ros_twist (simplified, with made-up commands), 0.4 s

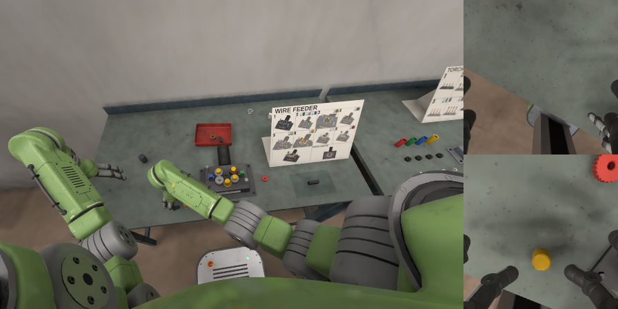R 387 171 38, 0 -1 -100, 49 -87 1, 126, tips 18 -74 147, 18 72 147, -18 31 147, -18 -31 146. L 419 423 205, 0 0 -100, 49 -87 0, 126, tips 18 74 147, 18 -74 147, -18 -74 147, -18 74 147. Base. Head -8 58. Camera 101 -7 825, 52 -8 -85, -14 -99 0

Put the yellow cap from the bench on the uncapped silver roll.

right_twist: {linear: {x: 0.001, y: 0.002, z: -0.006}, angular: {x: 0.00, y: 0.00, z: 0.00}}
right_gripper: {position: 0.126}
right_thumb: {thumb_x: 0.000, thumb_y: 0.000, thumb_z: 0.000}
right_index: {index_x: 0.000, index_y: 0.000, index_z: 0.000}
right_middle: {middle_x: 0.000, middle_y: 0.000, middle_z: 0.000}
right_ring: {ring_x: 0.000, ring_y: 0.000, ring_z: 0.000}
left_twist: {linear: {x: 0.000, y: 0.000, z: 0.000}, angular: {x: 0.00, y: 0.00, z: 0.00}}
left_gripper: {position: 0.126}
left_thumb: {thumb_x: 0.000, thumb_y: 0.000, thumb_z: 0.000}
left_index: {index_x: 0.000, index_y: 0.000, index_z: 0.000}
left_middle: {middle_x: 0.000, middle_y: 0.000, middle_z: 0.000}
left_ring: {ring_x: 0.000, ring_y: 0.000, ring_z: 0.000}
cmd_vel: {linear: {x: 0.000, y: 0.000}, angular: {z: 0.000}}
head: {pan: 0.00, tilt: 0.00}
